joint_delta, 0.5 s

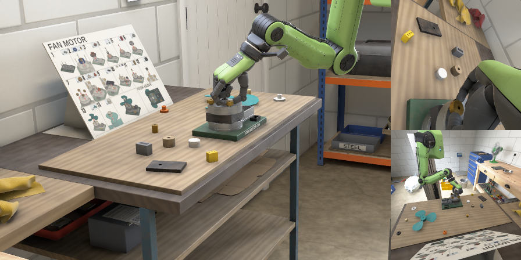R joints -10 17 129 -83 6, 410 -256 99, -1 -22 -97, 100 -4 0, 9, tips 17 30 106, 18 64 108, 6 44 74, -10 40 66. Torso joints 790. Base. Camera 1161 1062 491, -42 -86 -29, -89 45 -4

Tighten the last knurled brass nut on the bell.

R500500500500500491t501505498i501493498m501500495r500500495 B500500500
